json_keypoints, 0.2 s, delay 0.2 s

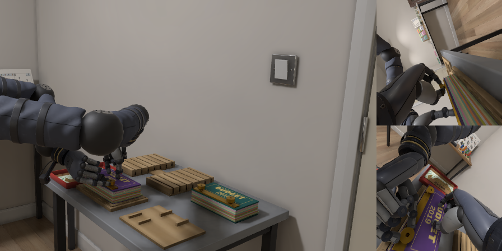R 509 -36 70, 1 0 -100, -16 99 0, 23, tips 14 21 124, 15 75 126, 7 43 75, -10 40 66, -21 39 59. L 462 -106 73, 88 -33 -34, 35 94 0, 2, tips 17 -38 122, 16 -65 124, 6 -45 63, -10 -43 56, -22 -42 51. Base. Camera 104 -1150 482, 50 84 -21, 86 -51 4
{"right": {"points": [507.5, -36.8, 189.8, 512.0, -57.6, 69.7, 505.0, -15.0, 69.8], "thumb": [14.5, 21.2, 124.4], "index": [15.0, 75.4, 125.7], "middle": [6.6, 43.4, 74.5], "ring": [-9.6, 40.1, 65.6], "little": [-21.2, 39.1, 59.5]}, "left": {"points": [356.6, -66.2, 114.3, 466.0, -95.2, 73.0, 458.2, -116.1, 73.0], "thumb": [17.5, -37.8, 122.1], "index": [15.5, -65.5, 123.6], "middle": [6.3, -44.7, 63.1], "ring": [-10.0, -43.1, 55.8], "little": [-21.8, -41.8, 50.7]}, "base": [0.0, 0.0, 0.000]}

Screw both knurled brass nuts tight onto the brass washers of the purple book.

{"right": {"points": [508.7, -38.1, 182.4, 513.1, -62.0, 62.5, 505.1, -14.2, 62.4], "thumb": [14.5, 18.9, 124.7], "index": [14.8, 80.4, 126.2], "middle": [6.6, 43.4, 74.6], "ring": [-9.7, 40.2, 65.4], "little": [-20.9, 39.3, 59.2]}, "left": {"points": [362.8, -70.0, 113.6, 475.0, -91.8, 72.4, 461.8, -127.3, 72.6], "thumb": [15.8, -22.3, 122.5], "index": [14.1, -79.4, 124.3], "middle": [6.3, -43.7, 67.1], "ring": [-10.0, -41.1, 59.8], "little": [-21.8, -40.8, 53.7]}}
